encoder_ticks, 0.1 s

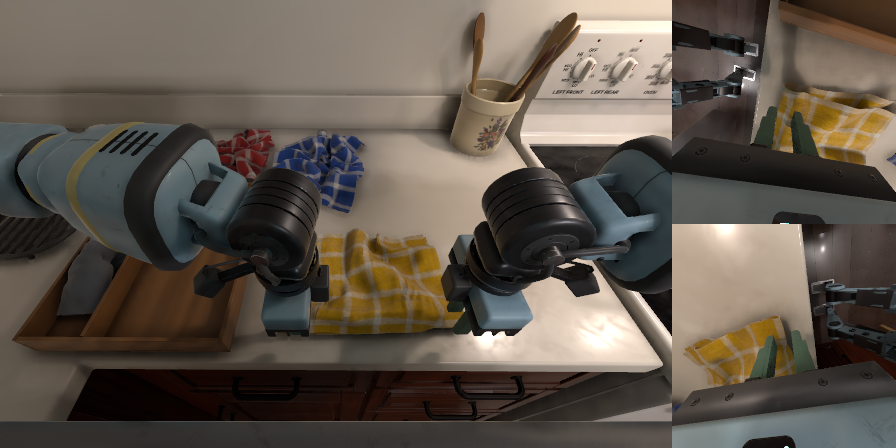R joints 115 48 -99 135 -91 84 -3, 336 -177 970, 0 0 -100, -100 0 0, 22. L joints 114 24 -97 124 -90 84 11, 335 53 970, 0 0 -100, 100 0 0, 22. Torso joints 458. Base. Head 0 49. Camera 160 0 1372, 66 0 -75, 0 -100 0
3357,2595,919,3585,1007,3003,2009,22,3343,2317,943,3464,1022,2999,2171,22,458,0,0,2048,2048,2602

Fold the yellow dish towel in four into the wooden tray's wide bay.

3361,2602,922,3586,1014,3007,1971,22,3349,2323,950,3452,1033,3003,2183,22,458,0,0,2048,2049,2602
